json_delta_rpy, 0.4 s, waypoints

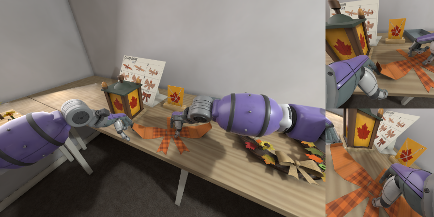R 586 -55 17, -3 17 -98, 97 23 1, 32, tips 15 15 124, 15 79 125, 6 44 74, -10 40 66. L 553 147 33, -12 -46 -88, -99 11 8, 32, tips 15 -14 124, 15 -79 125, 6 -44 74, -10 -40 66. Base. Camera 206 0 404, 83 0 -56, 0 -100 0

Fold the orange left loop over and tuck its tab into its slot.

{"right": {"position": {"x": -0.5, "y": 0.0, "z": -3.8}, "thumb": {"thumb_x": 0.0, "thumb_y": 0.0, "thumb_z": 0.5}, "index": {"index_x": 0.0, "index_y": -0.4, "index_z": -0.5}, "middle": {"middle_x": 0.8, "middle_y": 0.0, "middle_z": -0.2}, "ring": {"ring_x": 0.0, "ring_y": 0.0, "ring_z": -0.1}}, "left": {"position": {"x": 1.6, "y": -31.6, "z": 10.1}, "rotation": {"roll": -7.0, "pitch": 0.1, "yaw": 0.0}, "grip": 0.34, "thumb": {"thumb_x": 0.1, "thumb_y": 0.2, "thumb_z": 0.0}, "index": {"index_x": -0.3, "index_y": 0.6, "index_z": -0.2}, "middle": {"middle_x": 0.0, "middle_y": 0.0, "middle_z": -0.2}, "ring": {"ring_x": 0.0, "ring_y": 0.8, "ring_z": 0.0}}, "base": {"forward": 0.1, "left": 0.1, "turn_left": 0.0}}
